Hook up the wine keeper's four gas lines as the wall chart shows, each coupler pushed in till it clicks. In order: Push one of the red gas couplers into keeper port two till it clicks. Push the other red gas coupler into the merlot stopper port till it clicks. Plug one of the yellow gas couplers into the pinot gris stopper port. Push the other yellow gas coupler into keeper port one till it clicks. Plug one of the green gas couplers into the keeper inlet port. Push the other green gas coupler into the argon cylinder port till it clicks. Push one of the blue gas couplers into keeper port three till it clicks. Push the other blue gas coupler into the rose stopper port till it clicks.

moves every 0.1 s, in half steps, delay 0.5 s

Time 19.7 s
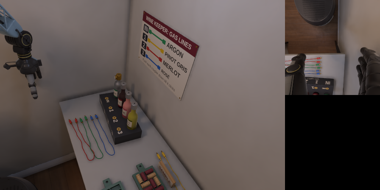C540 R363673456499600501459499591152t500408676i530590678m500590678r470590678e341510390

hold
B503500496
B510500485
B519499469
R506502499 B528499454
B536498443
R502500498 B541498435
B543497431
B543497432
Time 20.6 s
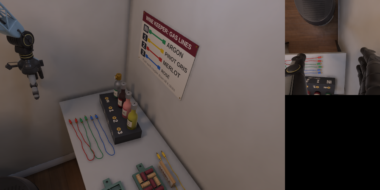C540 R371673454500600501462499593152t500408676i530590678m500590678r470590678e347510390

B540498437
B535498446
B528499457
B518499471
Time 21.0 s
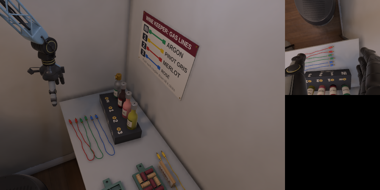C540 R410673441500600501482499598152t500408676i530590678m500590678r470590678e369510384

B508500487
R495498504
hold
hold
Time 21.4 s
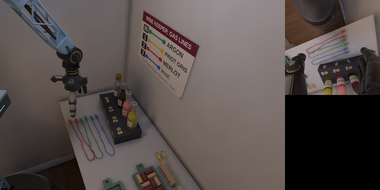C540 R433673428499600501495499600152t500408676i530590678m500590678r470590678e389510375

hold
hold
hold
hold
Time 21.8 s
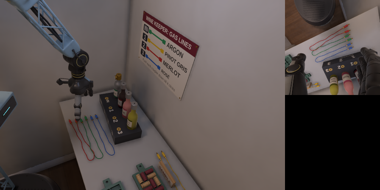C540 R437673426500600501498499600152t500408676i530590678m500590678r470590678e391510374

Ri500502499r500502499
Ri500511495r500511495
Ri500517491r500517491
Ri500523487r500523487
Ri500521487r500521487
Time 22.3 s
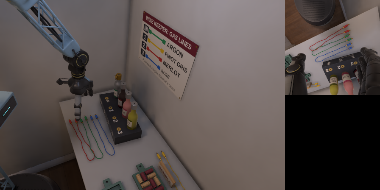C540 R437673426500600501498499600152t500408676i530590678m500590678r470590678e391510374

Ri500519487r500519487
hold
hold
Ri500502498r500502498
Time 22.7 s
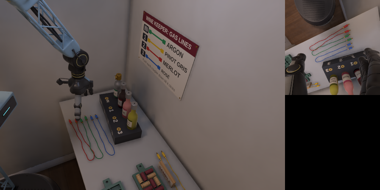C540 R437673426500600501498499600152t500408676i530606671m500590678r470606671e391510374

R496500501501502502500t500504500m500497500
R492500502501504504500t500507500m500493500
R483516507504508507500t500510500m500490500
R470544512507514509500t500510500m500490500
R456574521507520510500t500510499m500490499
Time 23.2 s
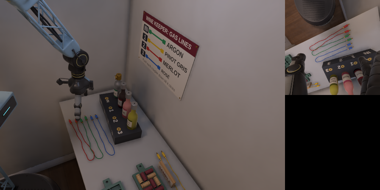C540 R437673426500600501498499600152t500407676i530623659m500590678r470623659e391510374

R446592530510524512500t500508499m500490499
R438602538510528512500t500507500m500489500
R435604543508530512500t500506500m500489500
R434600547506530513500t500507500m500489500
